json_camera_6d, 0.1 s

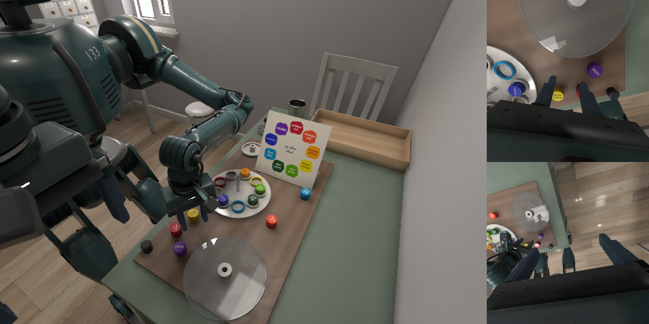R -176 92 243, 0 76 64, -49 56 -67, 110. L -120 143 593, 0 76 65, -87 32 -38, 43. Base. Camera 566, 0 -76 -64
{"right": {"position": [-0.176, 0.092, 0.243], "rotation": [0.869, 0.321, -0.376, -0.494, 0.559, -0.666], "gripper": 0.110}, "left": {"position": [-0.120, 0.143, 0.593], "rotation": [0.500, 0.560, -0.661, -0.866, 0.321, -0.383], "gripper": 0.043}, "base": [0.000, 0.000, 0.000]}

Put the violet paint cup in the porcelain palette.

{"right": {"position": [-0.176, 0.092, 0.243], "rotation": [0.869, 0.321, -0.376, -0.494, 0.559, -0.666], "gripper": 0.110}, "left": {"position": [-0.144, 0.171, 0.570], "rotation": [0.500, 0.557, -0.663, -0.866, 0.320, -0.384], "gripper": 0.043}, "base": [0.000, 0.000, 0.000]}
